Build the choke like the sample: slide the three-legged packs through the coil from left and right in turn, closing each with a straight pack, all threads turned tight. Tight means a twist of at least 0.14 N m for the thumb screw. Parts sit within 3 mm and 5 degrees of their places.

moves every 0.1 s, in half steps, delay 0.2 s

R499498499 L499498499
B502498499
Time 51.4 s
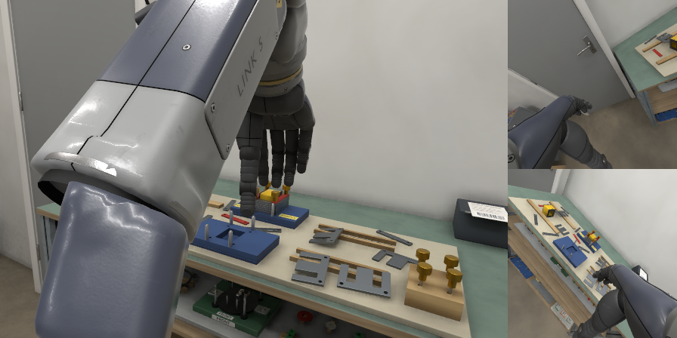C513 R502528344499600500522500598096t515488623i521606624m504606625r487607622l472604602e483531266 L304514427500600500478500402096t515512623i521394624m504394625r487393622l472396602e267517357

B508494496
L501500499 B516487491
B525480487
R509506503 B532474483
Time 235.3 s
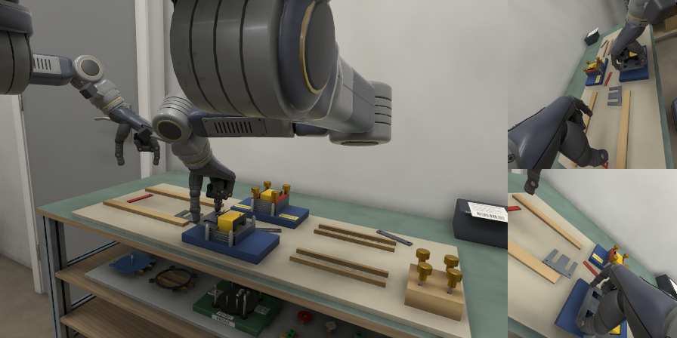C513 R477564419501600499547500588042t515508625i516586626m507545563r490542556l478542551e540507378 L427545455500600500402500479046t515495625i515412625m506456574r490460566l478461560e341492404

R513500491e511498492
R508502494r500501500e511498494
R504500495t500515499i500486499m500500502r500500501l500499501
Rt500504500i500496500m500499507r500499504l501497503
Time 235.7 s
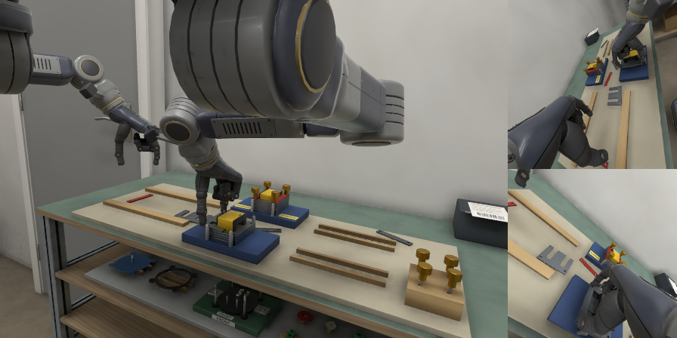C513 R480564417501600499547500588042t515508625i516586626m506545563r490542556l478542551e543506375 L427545455500600500402500479046t515495625i515412625m506456574r490460566l478461560e341492404

Rt500497500i500503500m500499507r500499506l501498507
Rt500496500i500504500m500500506r500499505
Rt500495500m500500505r500500502l500500504
Rt500498500r500500502
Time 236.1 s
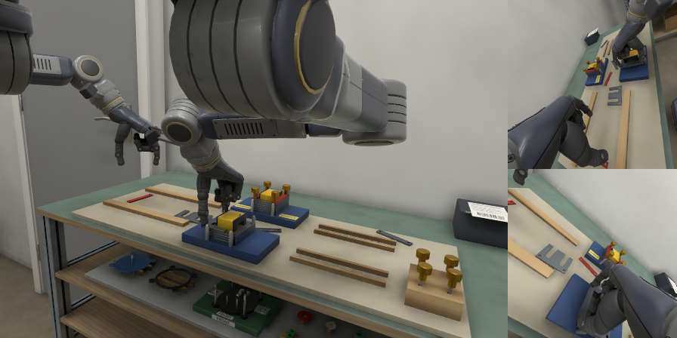C513 R481564417501600499547500588042t515508625i515586626m507544569r490541560l479539555e544506375 L427545455500600500402500479046t515495625i515412625m506456574r490460566l478461560e341492404

Rr500500502l500500502
Rr500500502
R499498498r500500502
R497496499499500498500r500499501
R488498504494500489500r500499501
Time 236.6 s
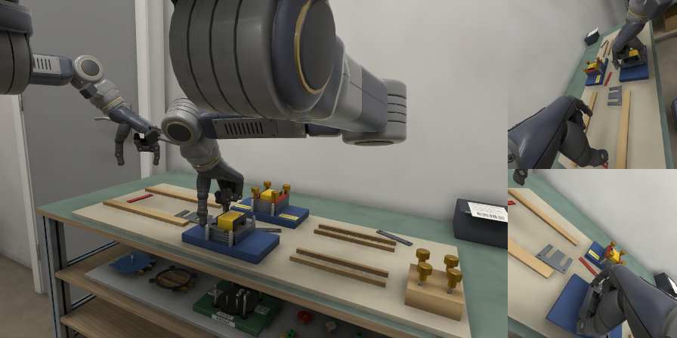C513 R481564417501600499547500588048t515504625i515590626m506544574r490541564l478539560e544506375 L427545455500600500402500479046t515495625i515412625m506456574r490460566l478461560e341492404

R481500510489500479500
R476500510486500473500
R478500509487500475500t500502500i500497500
R488502504493500486500t500503500
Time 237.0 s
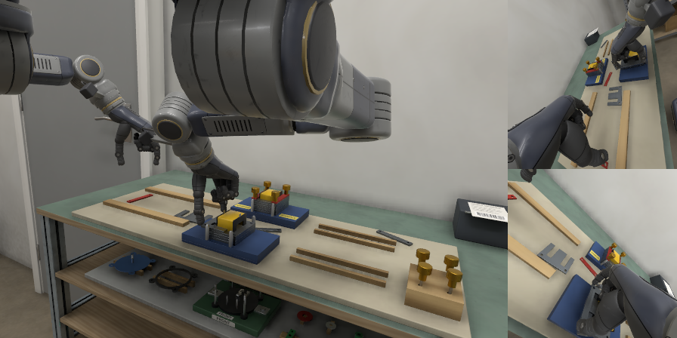C513 R479564418509599495547501588048t515504625i515590626m506544574r490540566l478539560e537505380 L427545455500600500402500479046t515495625i515412625m506456574r490460566l478461560e341492404

R499504498i500496500
R503504496t500503500i500496500
R503504496500500500500i500496500
R504504495t500503500i500497500
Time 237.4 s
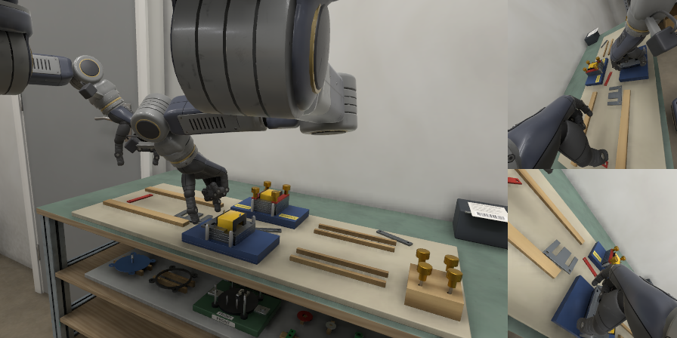C513 R476565420521597488547501588044t515506625i515587626m506544574r490540566l478539560e529504385 L427545455500600500402500479046t515495625i515412625m506456574r490460566l478461560e341492404

R508500494e508492498
R510498493t500503500
R510498493t500498500
R510500493t500503500i500494500l501500499
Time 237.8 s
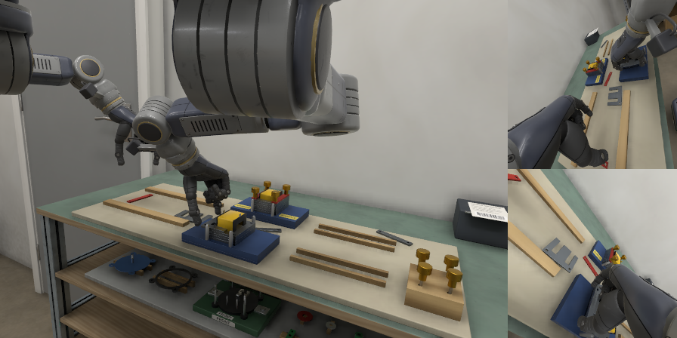C513 R477566419521597488547501588039t515509625i515582626m506544574r490540566l478539560e530504385 L427545455500600500402500479046t515495625i515412625m506456574r490460566l478461560e341492404

R511500492t500511499i500487499m500500497r500500497l501500497
R510498493t501520498i501480497
R510498493t501516498i501489498m500500497r500500497l501500497
Rt500504499i500501500m500500497r500500497l501500497
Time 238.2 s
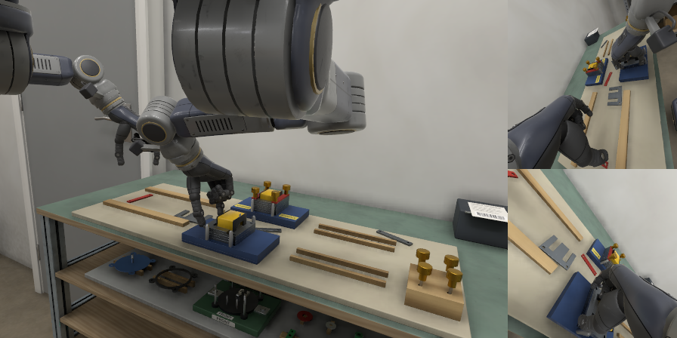C513 R479566418521597488547501588032t515513625i515576626m507544573r490540565l479539559e532503384 L427545455500600500402500479046t515495625i515412625m506456574r490460566l478461560e341492404

R504500495t499492501i499511502m500500497
Rt499489501i499512501m500500497r500500497l500500498
Rm500500498r500501499l500501499
R498496501t500494500i500506500m500500501r500501501l500500501
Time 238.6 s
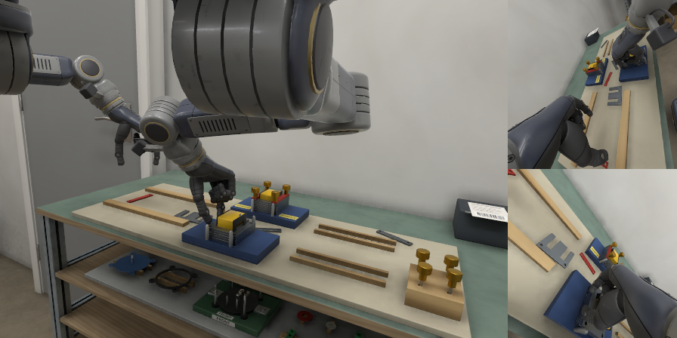C513 R480566417521597488547501588018t516524623i516570625m507544569r490540561l479539555e533504383 L427545455500600500402500479046t515495625i515412625m506456574r490460566l478461560e341492404

R495492503501500502500t500491501i500508501m500500504r500500502l500500503
R492482502506500506500t500489500i500510500m500500506r500500502l500500503
R494472501508500511500m500500505r500500502l500500503
R499460498509500518500r500500502
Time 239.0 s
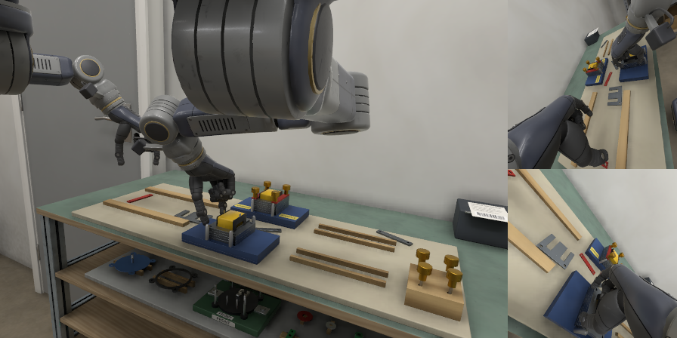C513 R480565418520597488547501588033t515514624i515581625m507543569r490540561l479539556e533503383 L427545455500600500402500479046t515495625i515412625m506456574r490460566l478461560e341492404

R503454494511500521500r500500502l500500502e541486479
R508458494510500519500r500500502
R508466494507500514500r500500502
R506478494505500509500
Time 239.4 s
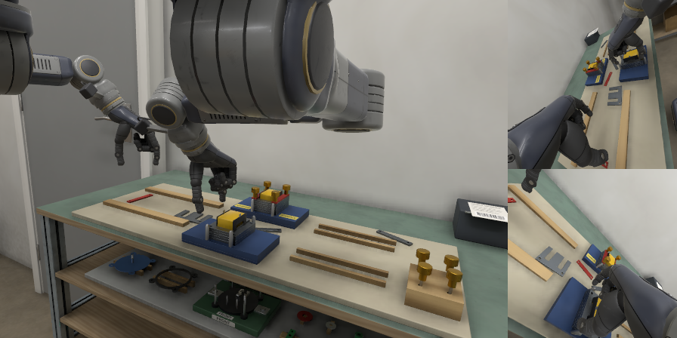C513 R479557418508600495547500588045t515506624i515588625m507543574r490540564l478539559e539501380 L427545455500600500402500479046t515495625i515412625m506456574r490460566l478461560e341492404

R504486495503500505500
hold
hold
hold
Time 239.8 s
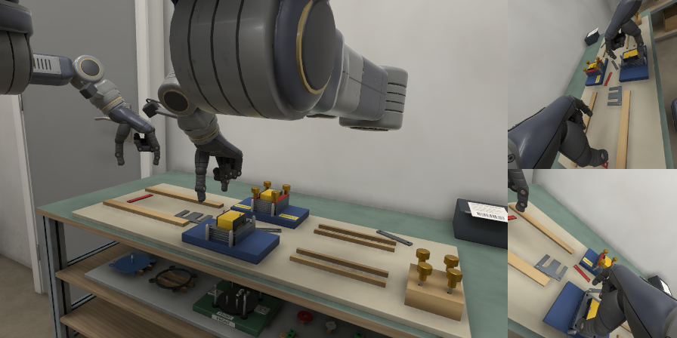C513 R480552418500600499547500588045t515505624i515588625m507543574r490540566l478540559e544501377 L427545455500600500402500479046t515495625i515412625m506456574r490460566l478461560e341492404

hold
hold
R501500497
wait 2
R507498501501508502500
R515496503501516502500
R528498510500530500500
R540500515500546500500e493482508
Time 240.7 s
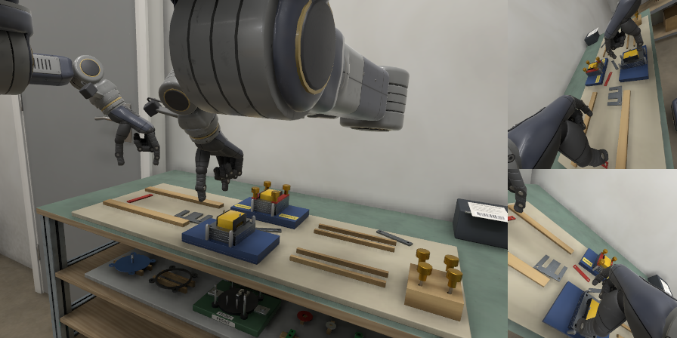C513 R480551418500600500549501587045t515505624i515588625m507543574r490540566l478540559e544501376 L427545455500600500402500479046t515495625i515412625m506456574r490460566l478461560e341492404

R554504521500560500500e489450513
R566506526499572498500e488432515
R570510529500576500500e482430514
R568514530502576499500e479454511
